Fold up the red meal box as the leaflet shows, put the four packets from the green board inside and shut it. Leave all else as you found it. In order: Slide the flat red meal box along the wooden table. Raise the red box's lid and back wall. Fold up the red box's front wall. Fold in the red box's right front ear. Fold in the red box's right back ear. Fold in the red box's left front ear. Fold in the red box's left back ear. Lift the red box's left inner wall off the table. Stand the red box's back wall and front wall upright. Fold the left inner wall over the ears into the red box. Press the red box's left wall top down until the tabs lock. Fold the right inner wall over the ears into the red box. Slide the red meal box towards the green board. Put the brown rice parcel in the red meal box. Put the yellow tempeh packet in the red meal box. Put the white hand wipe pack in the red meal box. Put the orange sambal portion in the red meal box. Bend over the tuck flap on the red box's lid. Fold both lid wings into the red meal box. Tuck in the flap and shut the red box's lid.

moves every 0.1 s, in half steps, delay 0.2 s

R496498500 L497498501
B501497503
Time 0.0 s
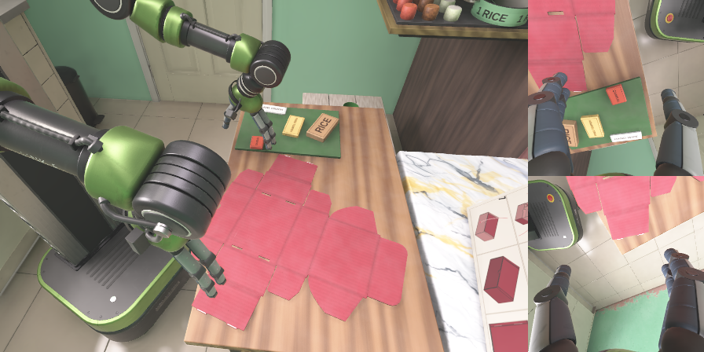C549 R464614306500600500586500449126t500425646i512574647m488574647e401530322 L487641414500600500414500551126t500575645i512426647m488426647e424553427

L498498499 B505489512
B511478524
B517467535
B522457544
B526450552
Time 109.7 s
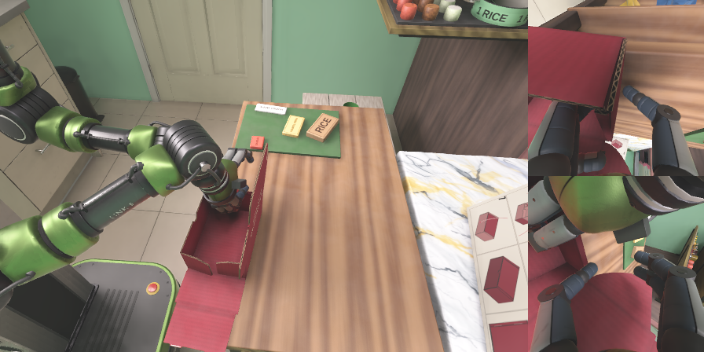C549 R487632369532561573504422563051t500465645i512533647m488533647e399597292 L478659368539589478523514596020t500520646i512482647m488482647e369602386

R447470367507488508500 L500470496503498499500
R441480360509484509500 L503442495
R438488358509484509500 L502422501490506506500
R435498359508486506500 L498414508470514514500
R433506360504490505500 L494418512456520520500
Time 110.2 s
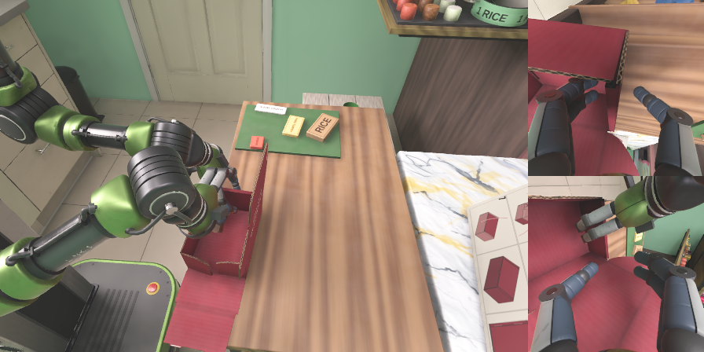C549 R478625345525559577504420560050t500466646i512533647m488533647e389601282 L479654368539590479523513597050t500534646i512467647m488467647e369602386

R430516361 L494426508450522524500
R429522362 L493440501449522525500
R428528364 L494452495448522527500
R425546378 L494468490446520526500
R421568399 L495478488445518524500
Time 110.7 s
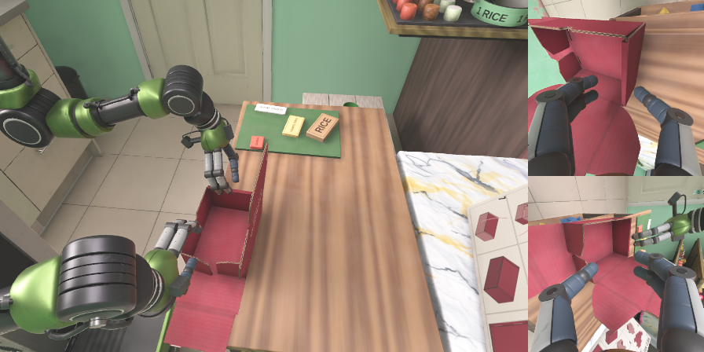C549 R464627316519557580503418558050t500466646i512533647m488533647e372603274 L477639369521583448530545584050t500534646i512467647m488467647e375603384

R418596431 L494486486444516521500
R421614462 L494492486444516521500
R429612484 L496506487448514518500
R442594495 L495520488453512517500
R462562499 L497526492468508510500
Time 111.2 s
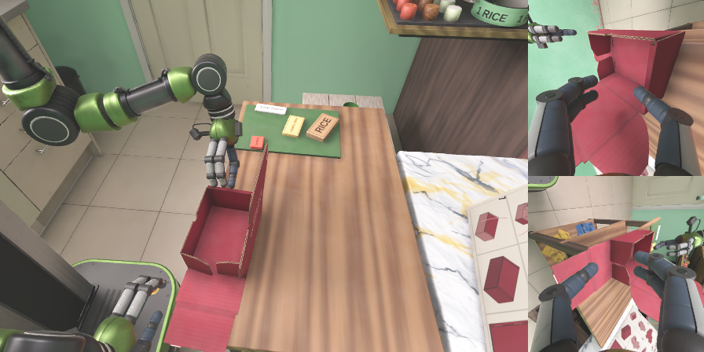C549 R449641300519557580503418557050t500466646i512533647m488533647e354601276 L476635365502561421530576558050t500534646i512467647m488467647e386603385

L497528496
R492510498 L498524499
L496522498
L497520496t500508501
Lt500511502
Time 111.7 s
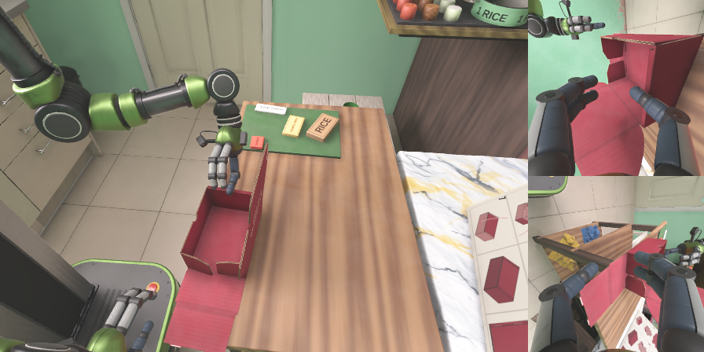C549 R442653299519557580503418558050t500466646i512533647m488533647e347600277 L476638364494542409527588539042t500527644i512467647m488467647e391602387

Lt500515502
Lt500518503
Lt500520503
Lt500522503
Lt500524503
Lt500526503
R503500499 Lt500528502
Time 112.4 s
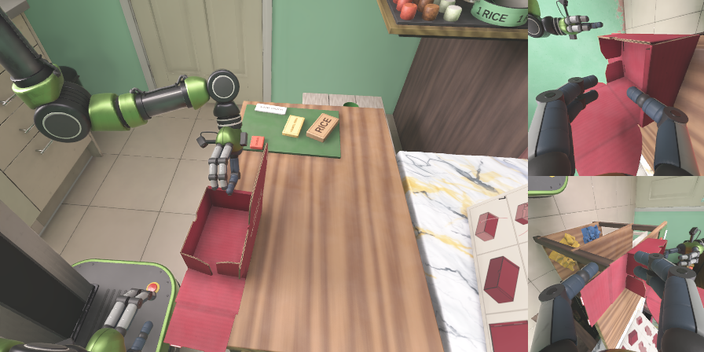C549 R442653299519557580503419558050t500466646i512533647m488533647e347600277 L476639364494543410527588540040t500524644i512467647m488467647e391602387

R504500500 Lt500529502
Lt500530501
L496516495t500531501
Lt500532500
Lt500533500
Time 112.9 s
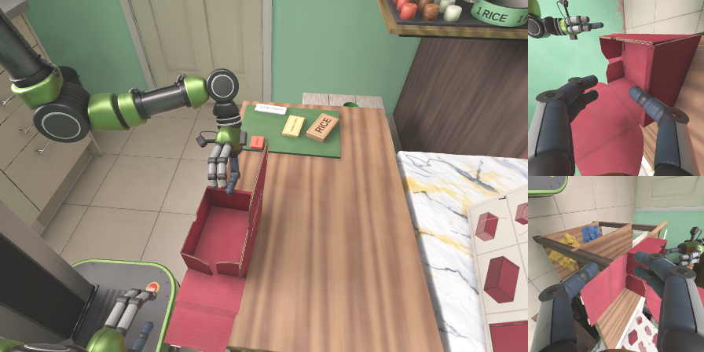C549 R442653299519557580503419558050t500466646i512533647m488533647e347600277 L476638364494543410527588540043t500527645i512467647m488467647e391602387

Lt500534499
R497516501498500495500 Lt500534499
R490546497498502486500 Lt500535499
R491562495497504483500 Lt500535498
R503556495497504487500
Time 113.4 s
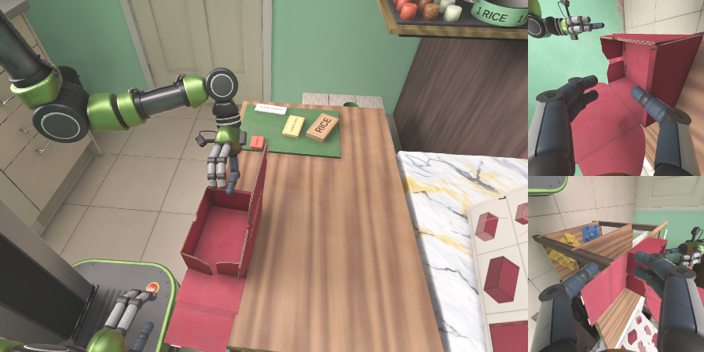C549 R442655299520557579501419558050t500466646i512533647m488533647e347600277 L476637364494543410528587540046t500530645i512467647m488467647e391602387

R529534492 Lt500535498
R557514489 Lt500535498
R566498489
R551482492
R529468497500500500500 Lt500535498
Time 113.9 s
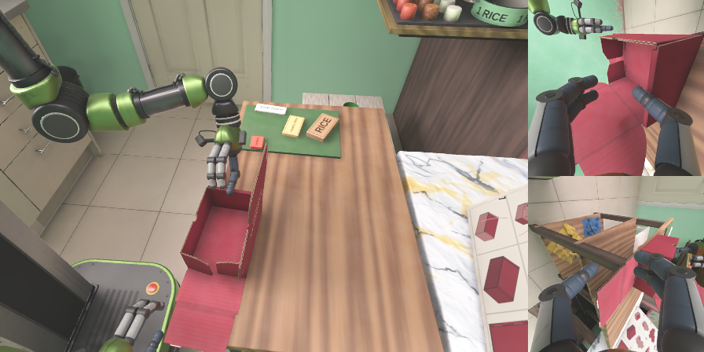C549 R446663297526556579497419559050t500466646i512533647m488533647e347600277 L476637364494543410528587540047t500532645i512467647m488467647e391602387

R513456502503500499500
R515440506
R525422513505498498500
R540408523507498499500
R548404534507498499500
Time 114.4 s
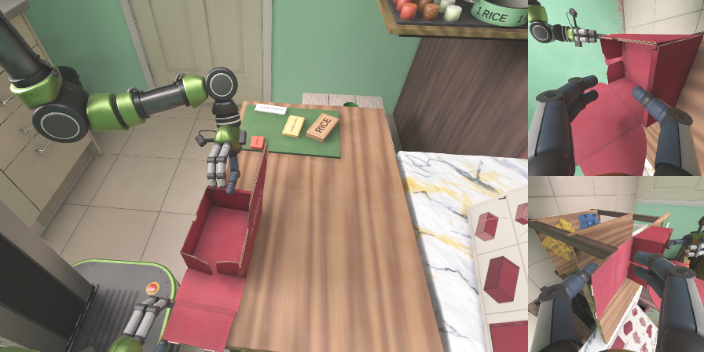C549 R451656296526556579496419558050t500466646i512533647m488533647e352601277 L476637364494543410528587540047t500532645i512467647m488467647e391602387

R549408545507498499500
R545416557507498499500
R539428569509498500500
R530440581510498498500
R524454589
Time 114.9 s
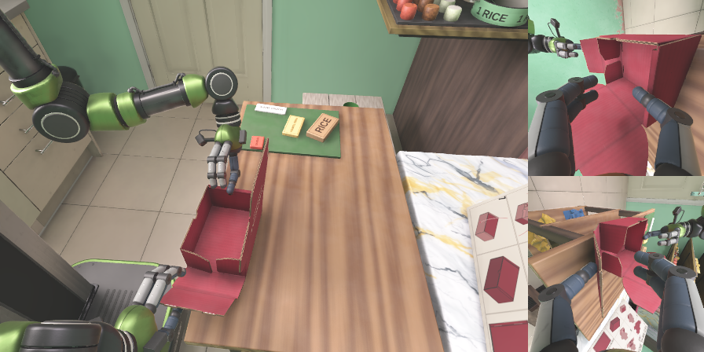C549 R460636305525552582495416554051t500465646i512533647m488533647e359602275 L476637365494543410528587540048t500532645i512467647m488467647e391602387

R523468595508498497500t500501500
R513488554
R499514475498500499500t500502500
R488542401493502496500
R485568362489502490500
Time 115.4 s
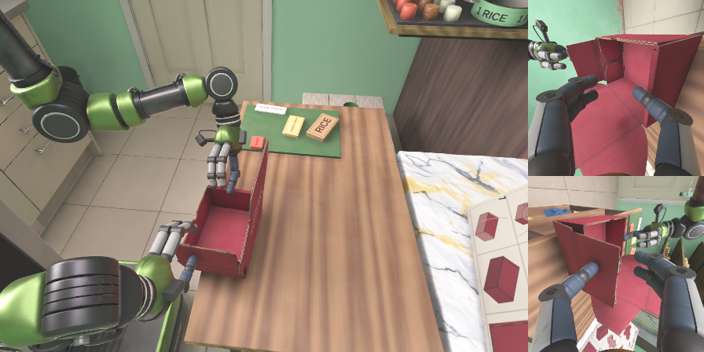C549 R464628320525547585493414550051t500466646i512533647m488533647e365603273 L476637364494543410528587540048t500532645i512467647m488467647e391602387

R486578351486504484500t500501499
R486574347482504477500t500500499
R496574354475506474500t500499500
R516582369469508473500
R526576401471510478500
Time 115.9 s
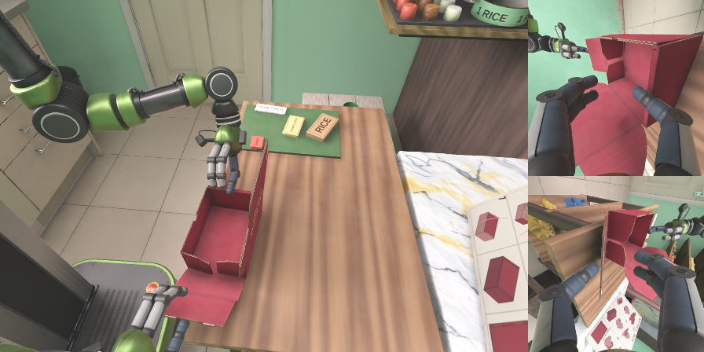C549 R461640292532551580486419557049t500467645i512533647m488533647e358602276 L476637364494543410528587540048t500532645i512467647m488467647e391602387

R521552441
R513524475489504495500
hold
hold
R502502501
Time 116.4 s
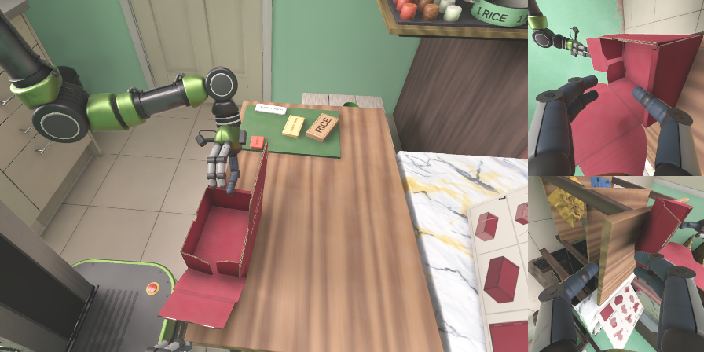C549 R464651276541558571480430569050t500466645i512533647m488533647e357602278 L476637364494543410528587540048t500532645i512467647m488467647e391602387

hold
hold
R504502502
R504504502
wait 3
R502506510485508503500
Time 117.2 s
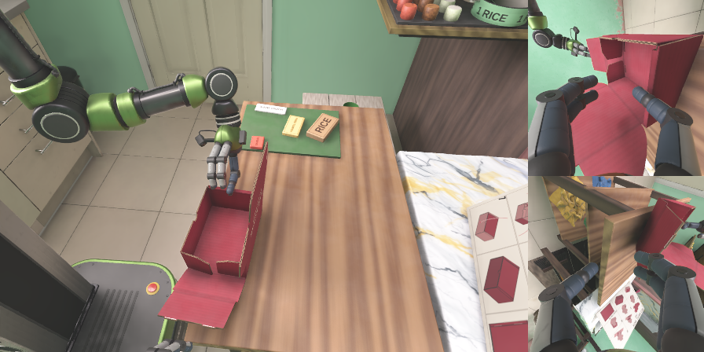C549 R464652276542558570480431569050t500466645i512533647m488533647e357602278 L476637364494543410528587540048t500532645i512467647m488467647e391602387

R500512518470514507500
R499516524457520509500
R501516525453522508500
R501518525453522508500
R503516524458520508500
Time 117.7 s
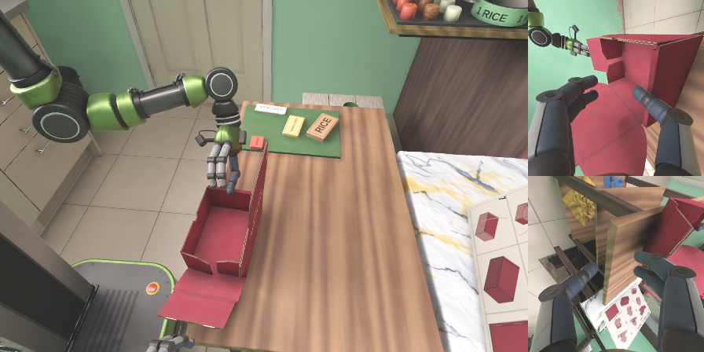C549 R464654278543568559487440579050t500466646i512533647m488533647e354601277 L476637364494543410528587540048t500532645i512467647m488467647e391602387

R507506522483508503500
R511496519513494497500
R511490517535482493500
R512488515545478492500
R514486516548478491500
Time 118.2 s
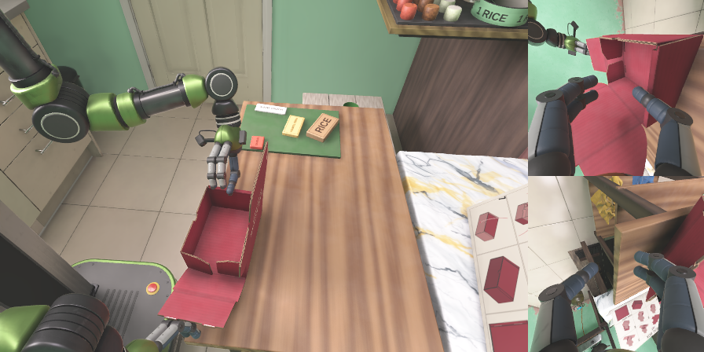C549 R464656282546579540497457590050t500466646i512533647m488533647e353601273 L476637364494543410528587540048t500532645i512467647m488467647e391602387

R513482518545480492500
R514464530530486493500
R513446545
R514432561500498500500
R514432573490504502500
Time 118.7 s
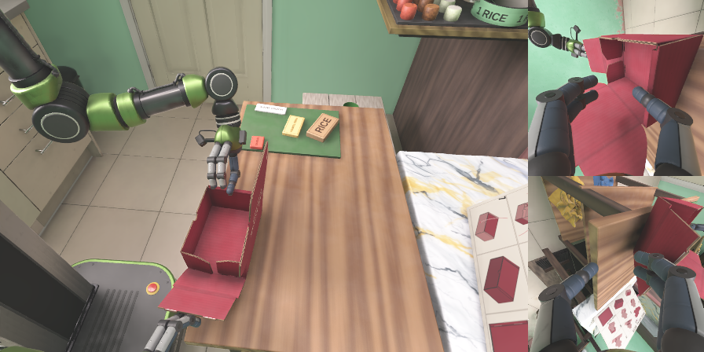C549 R466652287542560568482432571050t500466646i512533647m488532647e355602276 L476637364494543410528587540048t500532645i512467647m488467647e391602387

R515438580480508503500m500501500
R515446584475512505500
R515458589470514505500
R514472590470516507500
R514492582472514506500
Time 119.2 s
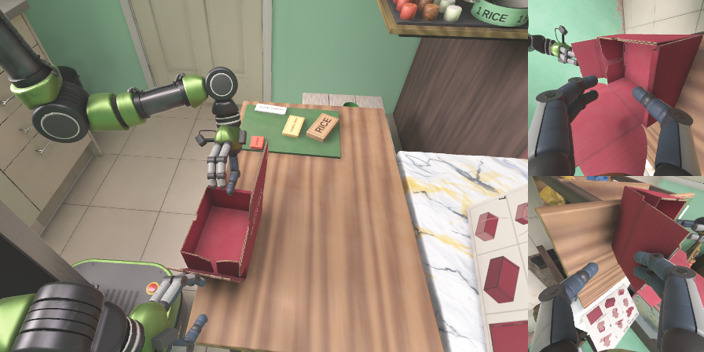C549 R468640299543564564483436575050t500466646i512533647m488532647e357602272 L476637364494543410528587540048t500532645i512467647m488467647e391602387

R511510566472514506500
R508524551475512505500i500500499
R505530539473512504500
R505530530473512504500
R502530523472512506500
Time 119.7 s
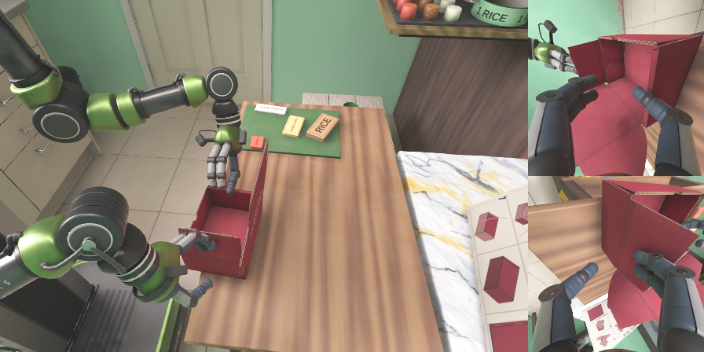C549 R471637316546578543495454589050t500466646i512532647m488533646e368603272 L476637364494543410528587540048t500532645i512467647m488467647e391602387

R502528521471514508500i500503501
R502526521469516509500i500504502
R501524521467516508500i500504502
R501520521467514508500
R504522527470514507500
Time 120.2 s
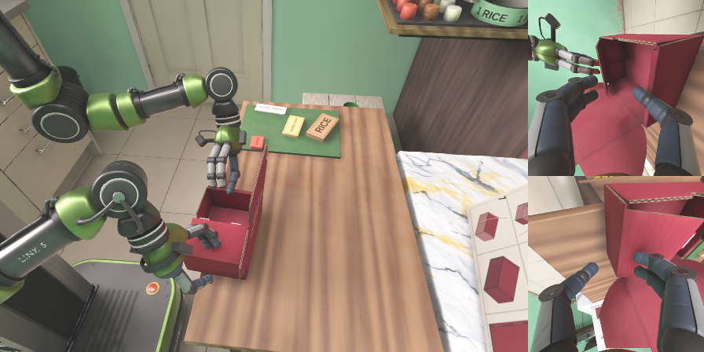C549 R471642320546586522506472596050t500466646i512532645m488533646e376603277 L476637364494543410528587540048t500532645i512467647m488467647e391602387

R505524534470514507500
R507530539474512507500i500502501
R508534538479508505500
R505528525487506503500
Ri500499500
